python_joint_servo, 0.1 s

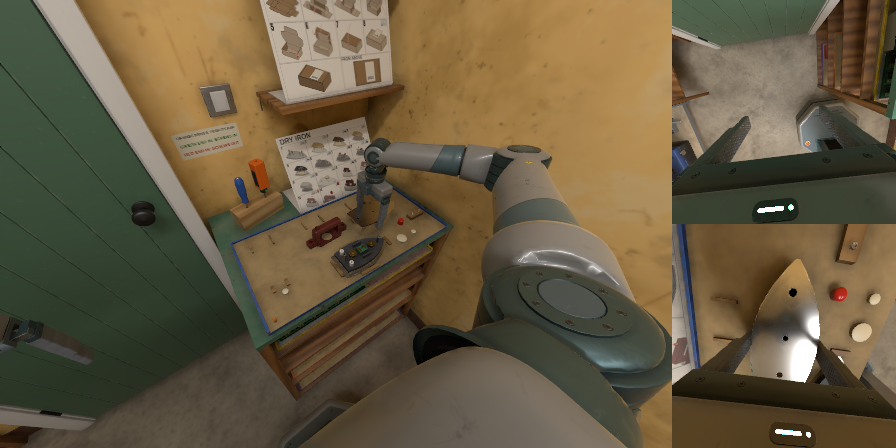R joints 74 68 -84 93 83 -81 -64, 573 -509 42, 0 0 -100, -100 1 0, 109. L joints 74 63 -71 122 87 -98 57, 496 344 142, 0 0 -100, 0 -100 0, 128. Torso joints 732. Base. Head -34 44. Camera 123 -47 621, 59 -40 -70, -56 -83 0
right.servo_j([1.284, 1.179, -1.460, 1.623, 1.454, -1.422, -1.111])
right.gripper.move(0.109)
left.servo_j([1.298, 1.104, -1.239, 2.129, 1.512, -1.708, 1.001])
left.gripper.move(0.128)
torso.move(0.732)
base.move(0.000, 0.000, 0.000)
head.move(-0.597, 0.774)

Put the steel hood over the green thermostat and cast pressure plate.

right.servo_j([1.357, 1.193, -1.441, 1.651, 1.486, -1.506, -1.102])
right.gripper.move(0.103)
left.servo_j([1.298, 1.105, -1.239, 2.130, 1.512, -1.707, 1.001])
